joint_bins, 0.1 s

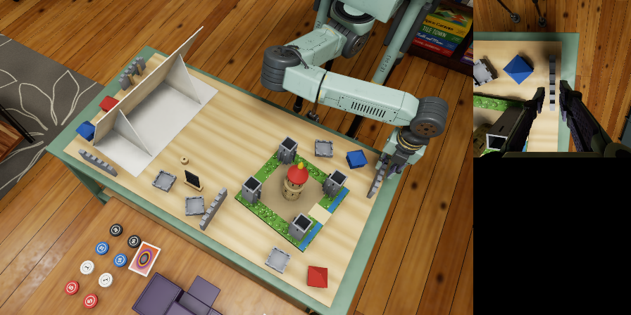R joints 12 108 -78 112 -69 94 -84, 515 320 106, 0 -1 -100, -13 99 -1, 26. Torso joints 599. Base. Camera 1126 258 985, -38 -29 -88, -61 79 0

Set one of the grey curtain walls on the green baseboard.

128 128 127 128 127 128 128 55 128 128 128 128
